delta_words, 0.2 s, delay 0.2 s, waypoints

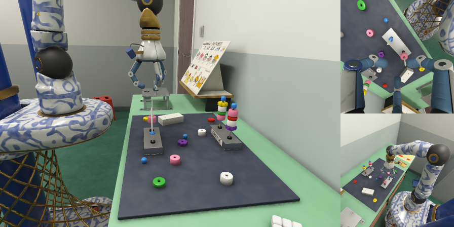R -58 138 606, 0 100 0, -46 0 89, 45, tips 0 -30 133, 26 15 132, -26 15 132. Base. Camera 353, 1 35 94, 100 -2 0

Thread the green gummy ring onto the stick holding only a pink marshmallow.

R right 13 down 55 near 84 tipaway 0 close 1t500500500i500500500m500500500 B500500500
